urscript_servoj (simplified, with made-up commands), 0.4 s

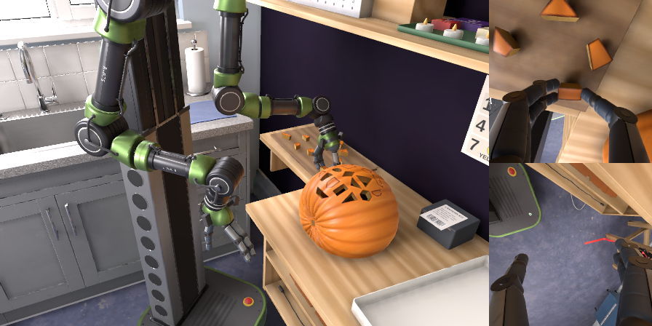R joints -7 -31 117 5 -107 16, 257 -203 67, 31 -6 -95, 94 -14 31, 126, tips 0 -75 146, 12 74 147, -12 74 147. L joints 39 -12 97 39 -72 103, 369 373 37, 0 0 -100, 88 -48 0, 31, tips 0 24 145, 12 -24 147, -12 -25 147. Torso joints 815. Base. Camera 626 -830 778, -39 76 -52, 90 45 -1
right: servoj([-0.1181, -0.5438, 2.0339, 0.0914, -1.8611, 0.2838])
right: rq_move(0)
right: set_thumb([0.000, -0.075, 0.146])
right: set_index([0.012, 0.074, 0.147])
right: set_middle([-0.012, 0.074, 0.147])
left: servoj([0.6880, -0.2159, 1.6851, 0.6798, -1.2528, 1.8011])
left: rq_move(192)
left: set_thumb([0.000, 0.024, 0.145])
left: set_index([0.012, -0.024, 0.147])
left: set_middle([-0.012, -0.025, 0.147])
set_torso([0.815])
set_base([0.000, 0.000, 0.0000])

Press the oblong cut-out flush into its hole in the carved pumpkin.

left: servoj([0.6879, -0.2296, 1.7892, 0.6630, -1.3236, 1.8603])
left: rq_move(224)
left: set_thumb([0.000, 0.015, 0.143])
left: set_index([0.012, -0.018, 0.145])
left: set_middle([-0.012, -0.018, 0.145])
set_base([0.000, 0.000, 0.0004])
